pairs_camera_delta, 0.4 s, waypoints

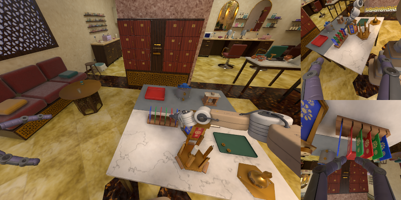R 184 114 750, -6 8 99, -100 5 -7, 18, tips 0 -18 145, 0 17 146. L -343 113 313, 73 19 66, 35 73 -59, 126, tips 0 75 146, 0 -74 147. Base. Camera 765, 0 -78 -63

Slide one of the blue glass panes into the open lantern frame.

R: position x=+41 y=-34 z=+69 rotation rx=+5.9 ry=+10.5 rz=+7.9 grip=+4 thumb thumb_x=+0 thumb_y=-1 thumb_z=+0 index index_x=+0 index_y=+3 index_z=+1 | L: position x=+0 y=+0 z=+0 rotation rx=+0.0 ry=+0.1 rz=+0.0 | base forward=+0 left=+0 turn_left=+0.0
